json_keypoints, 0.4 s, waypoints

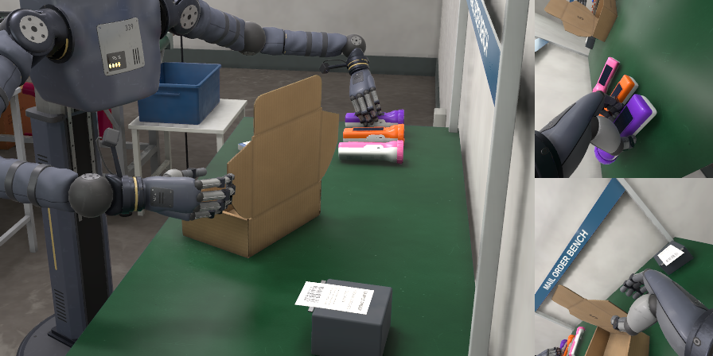R 590 -222 965, -2 100 -9, 100 2 -3, 48, tips 15 15 124, 21 78 125, 4 78 125, -13 79 121, -28 81 109. L 373 688 804, 38 16 -91, -38 92 0, 39, tips 16 -20 124, 21 -75 126, 4 -74 125, -12 -73 122, -28 -70 109. Base. Camera 1456 -1183 1478, -57 73 -37, 79 61 -1
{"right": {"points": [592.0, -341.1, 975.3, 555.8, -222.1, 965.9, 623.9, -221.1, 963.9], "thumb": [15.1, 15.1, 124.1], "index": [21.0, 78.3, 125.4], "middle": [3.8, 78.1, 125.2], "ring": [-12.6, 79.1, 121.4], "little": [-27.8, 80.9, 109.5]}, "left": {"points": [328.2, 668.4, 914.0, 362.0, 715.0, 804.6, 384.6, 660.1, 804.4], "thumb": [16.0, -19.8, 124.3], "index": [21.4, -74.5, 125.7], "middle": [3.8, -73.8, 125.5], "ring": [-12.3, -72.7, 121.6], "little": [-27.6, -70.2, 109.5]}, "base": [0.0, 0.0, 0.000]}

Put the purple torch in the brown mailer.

{"right": {"points": [591.6, -341.7, 975.5, 555.5, -222.7, 966.1, 623.4, -221.6, 964.1], "thumb": [15.2, 15.2, 124.1], "index": [21.5, 78.3, 125.3], "ring": [-12.6, 79.2, 121.4], "little": [-27.6, 80.7, 109.4]}, "left": {"points": [331.6, 651.6, 989.9, 367.5, 691.4, 880.3, 385.5, 650.9, 880.5], "thumb": [16.8, -47.7, 116.3], "index": [20.9, -56.8, 121.7], "middle": [3.9, -64.2, 123.3], "ring": [-12.4, -69.4, 120.9], "little": [-27.5, -68.6, 109.4]}}
